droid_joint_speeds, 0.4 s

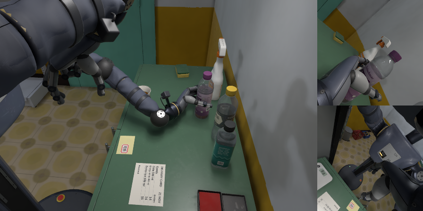R joints 115 9 -95 83 -32 110 61, 377 -2 1227, 0 5 -100, -95 -32 -1, 70, tips 15 5 125, 24 89 126, 6 89 125, -10 40 66, -21 39 59. L joints 43 32 -69 67 137 79 20, 705 358 970, 100 9 4, 9 -99 -7, 96, tips 15 12 123, 21 -105 125, 4 -105 125, -12 -106 122, -28 -102 103. Torso joints 764. Camera 594 -354 1506, -10 76 -65, 99 11 -2

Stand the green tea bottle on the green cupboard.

[0.00, 0.00, 0.00, 0.00, 0.00, 0.00, 0.00, 0.28, 0.000, 0.000, 0.000, 0.000, 0.000, 0.000, 0.000, 0.000, 0.000, 0.000, 0.000, 0.000, 0.000, 0.000, 0.000, -0.24, 0.33, 0.01, 0.76, -0.01, 0.38, -0.16, 0.00, 0.000, 0.000, 0.000, 0.000, 0.000, 0.000, 0.000, 0.000, 0.000, 0.000, 0.000, 0.000, 0.000, 0.000, 0.000, -0.002]
